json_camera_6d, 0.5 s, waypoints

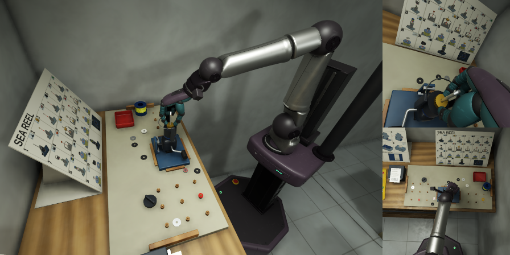R -74 -17 721, -10 81 58, -99 -16 4, 8, tips 13 31 123, 15 65 125, 7 44 65, -10 40 58, -21 40 53. Base. Camera 1484, 9 -76 -64
{"arm": {"position": [-0.074, -0.017, 0.721], "rotation": [-0.126, 0.571, -0.811, -0.987, -0.158, 0.042], "gripper": 0.008, "thumb": [0.013, 0.031, 0.123], "index": [0.015, 0.065, 0.125], "middle": [0.007, 0.044, 0.065], "ring": [-0.010, 0.040, 0.058], "little": [-0.021, 0.040, 0.053]}, "base": [0.000, 0.000, 0.000]}

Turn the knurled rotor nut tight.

{"arm": {"position": [-0.074, -0.017, 0.719], "rotation": [-0.448, 0.486, -0.751, -0.883, -0.374, 0.285], "gripper": 0.012, "thumb": [0.013, 0.027, 0.124], "index": [0.015, 0.068, 0.125], "middle": [0.007, 0.044, 0.065], "ring": [-0.010, 0.040, 0.058], "little": [-0.021, 0.040, 0.053]}, "base": [0.000, 0.000, 0.000]}
